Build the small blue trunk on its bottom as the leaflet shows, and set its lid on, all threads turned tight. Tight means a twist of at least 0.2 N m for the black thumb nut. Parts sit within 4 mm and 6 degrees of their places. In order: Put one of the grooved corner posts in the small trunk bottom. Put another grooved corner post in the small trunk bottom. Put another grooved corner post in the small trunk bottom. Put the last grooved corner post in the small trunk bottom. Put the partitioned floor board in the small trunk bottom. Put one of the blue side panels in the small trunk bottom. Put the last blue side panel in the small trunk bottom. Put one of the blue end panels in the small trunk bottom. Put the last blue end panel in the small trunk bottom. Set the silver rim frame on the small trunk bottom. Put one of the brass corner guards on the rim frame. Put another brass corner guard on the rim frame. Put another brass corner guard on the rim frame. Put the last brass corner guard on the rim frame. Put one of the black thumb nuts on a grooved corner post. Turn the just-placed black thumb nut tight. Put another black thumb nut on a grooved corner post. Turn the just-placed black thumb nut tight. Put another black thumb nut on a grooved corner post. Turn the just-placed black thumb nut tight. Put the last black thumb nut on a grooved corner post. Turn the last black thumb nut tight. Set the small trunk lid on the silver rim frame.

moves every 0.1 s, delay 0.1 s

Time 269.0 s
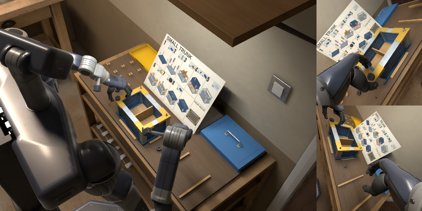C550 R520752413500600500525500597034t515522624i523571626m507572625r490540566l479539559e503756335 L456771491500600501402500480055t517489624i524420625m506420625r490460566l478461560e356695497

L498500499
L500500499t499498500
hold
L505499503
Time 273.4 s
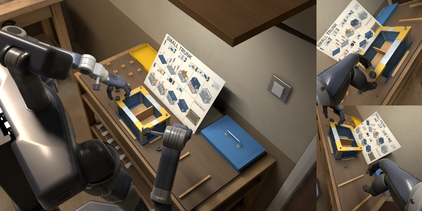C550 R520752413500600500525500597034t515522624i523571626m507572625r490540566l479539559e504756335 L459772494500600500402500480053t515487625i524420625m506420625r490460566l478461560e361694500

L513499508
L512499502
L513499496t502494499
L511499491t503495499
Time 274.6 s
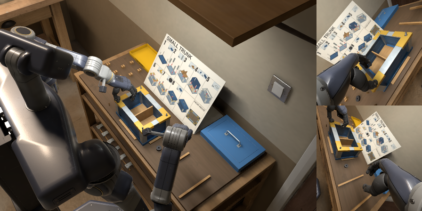C550 R520752412500600500525500597034t515522624i523571626m507572625r490540566l479539559e503756335 L462772489500600500402500480051t520486625i524420625m506420625r490460566l478461560e363697501

L474500505t496504500e479485486
L482500502t496501500e486487491
Lt498498500
L500499499
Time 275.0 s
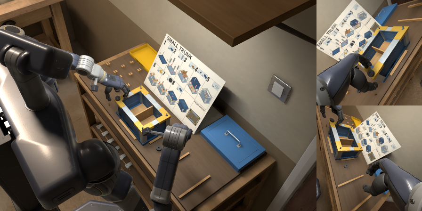C550 R520752413500600500525500597034t515522624i523571626m507572625r490540566l479539559e503756335 L455772491500600500402500480054t515489625i524420625m506420625r490460566l478461560e357693497

hold
Lt500496500i500504500m500504500
Lt500495500i500505500m500505500
Li500505500
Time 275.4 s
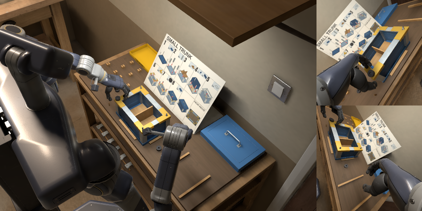C550 R520752413500600500525500597034t515522624i523571626m507572625r490540566l479539559e503756335 L455772491500600500402500480047t515485625i524422625m506423625r490460566l478461560e357692497

Lt500496500i500505500m500505500
Lt499496500i500505500m500505500
Lt499496500
Lm500501500
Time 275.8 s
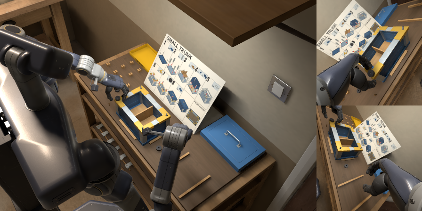C550 R520752413500600500525500597034t515522624i523571626m507572625r490540566l479539559e503756335 L455772491500600500402500480037t515480625i524428625m506428625r490460566l478461560e357692497

Lt501488498i499506499m500505499r500500498l501500498
Lt500497500i499502500m500501500r501500500l501500500
Lt501489498i499506499m500506499r500500498l501500499
Lt500498501i500503501m500504501r500500501l500500501
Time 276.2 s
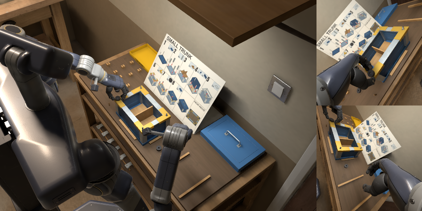C550 R520752413500600500525500597034t515522624i523571626m507572625r490540566l479539559e503756335 L455772491500600500402500480026t515473624i523432625m506431625r490460565l479461559e357692497

Li501504500
Lt500504501i501503501m500504501
Li500506500m500505500
Li500501500m500506500
Lt500497499i499503499m500502499
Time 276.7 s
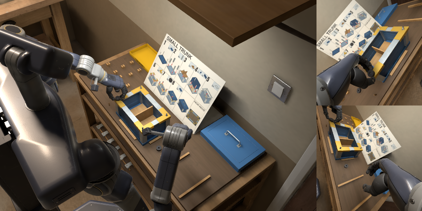C550 R520752413500600500525500597034t515522624i523571626m507572625r490540566l479539559e503756335 L455772491500600500402500480022t515474625i524437626m506437626r490460566l479461560e357692497

Lt501485496i499507497m500506497r500500498l500500499
Lt502475492i498513496m499510495r500500497l501500497
Lt503472490i498515495m499513494
Lm499513494r500500497
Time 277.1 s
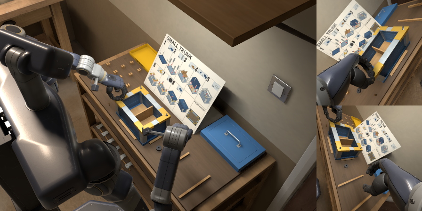C550 R520752413500600500525500597034t515522624i523571626m507572625r490540566l479539559e503756335 L455772491500600500402500480016t515469624i524438625m506439625r490460564l479461558e357693497

L499499498500502500500i497516495r500500497l501500498
L499500498500510500500i497516494l500500498
L499500498500518500500r500500497l500500498
L499500499500520500500l500500498e514474505
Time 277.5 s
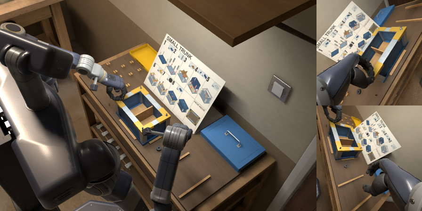C550 R520752413500600500525500597034t515522624i523571626m507572625r490540566l479539559e503756335 L455772491500600500400500491015t515469624i524438626m506439625r490460561l479461555e360684499

L499500500500520500500r500499497l500499498e501506501
L499499500500521500500e489532498
L499499499500522500500t502475491m500511495r500499498l500499498e491542498
L499500499500529500500t501483494i497512496m500508497r500499498
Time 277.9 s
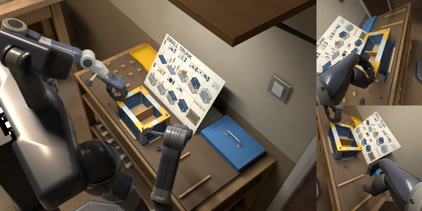C550 R520752413500600500525500597034t515522624i523571626m507572625r490540566l479539559e503756335 L455772491500600500402500522015t516469624i525438625m506440625r490459558l479460553e358694498

L499500500500538500500l500499498
L500499500500543500500t501481493i497513495m500509496r499499499
L500500499501545500500t501478492i497515495m500511495r499498499l500499499e534512517
L500500499501545500500t501475490i497517494m500512494
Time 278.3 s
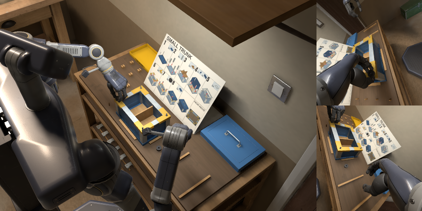C550 R520752413500600500525500597034t515522624i523571626m507572625r490540566l479539559e503756335 L455772491500600500431500572015t516469624i524438626m506440625r490458556l478459551e368704503

L500499500500544500500t501474490e541502516
L500499500500539500500
L500499500501532500500m499511495e532497509
L500499499501520500500
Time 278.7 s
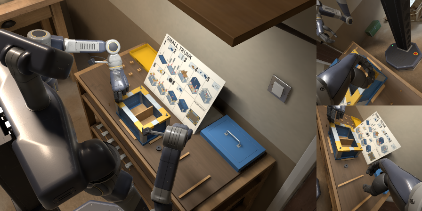C550 R520752413500600500525500597034t515522624i523571626m507572625r490540566l479539559e503756335 L456772491500600499480501598015t516469624i523437626m506440625r490457556l478458551e380705508

hold
L500499500
hold
Lt500477491i498516494m500510495
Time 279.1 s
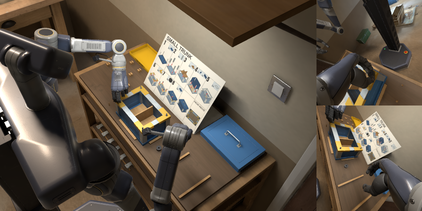C550 R520752413500600500525500597034t515522624i523571626m507572625r490540566l479539559e503756335 L456772491500600500498500600015t516469624i523437626m505440625r490457556l478458551e385705509

L499499500500493500500t500489497i499507498m500504498
L499498500500484500500t500501500i500499500m500499500e485498497
L498498500500472500500t500502500i500498500m500499500
L498499499501462500500t501503500i500497500m500498500e462500488
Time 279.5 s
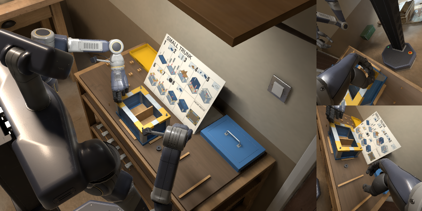C550 R520752413500600500525500597034t515522624i523571626m507572625r490540566l479539559e503756335 L455772492500600500474500596019t516471624i523435626m505438625r490457556l478458551e379705507

L498499499500457500500t501504500i499497500m500497500
L498499499500455500500t500508500i500493499m500492499r500501502l500501501e461495483
L499500498500455500500t499506500m501491499r500502506l501502505e466487484
L500500498501455499500i501496500m501494500r500501504l500501504
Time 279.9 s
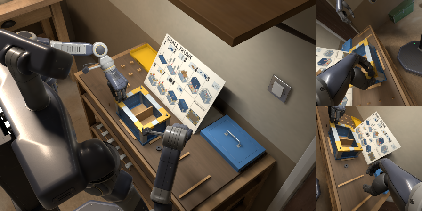C550 R520752413500600500525500597034t515522624i523571626m507572625r490540566l479539559e503756335 L455772492499600500419500559032t516477624i523430625m505430625r490458558l478459552e362702500

L500499499501462499500t499500500r500503504l501501506e484474491
L499499498500471499500r500502504e498464498
L499500498500476500500i500501500m500501500l501501504
L499500498500478500500t500498500i500504499m500502500r500499504e506475501
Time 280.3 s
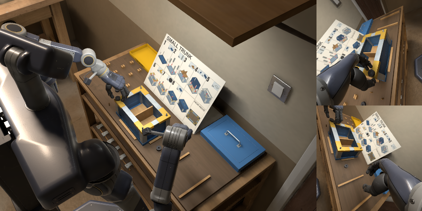C550 R520752413500600500525500597034t515522624i523571626m507572625r490540566l479539559e503756335 L455772492500600501401500514034t515478624i524428626m506428625r490461563l479461558e359687498

L499500497500478500500t500496500i500506499m500505500e497500498
L500500497499477500500i500505500l500500501e489524496
L500499500500481499500t500497500i500504500m500505500
Lt500497500i500504500m500505500
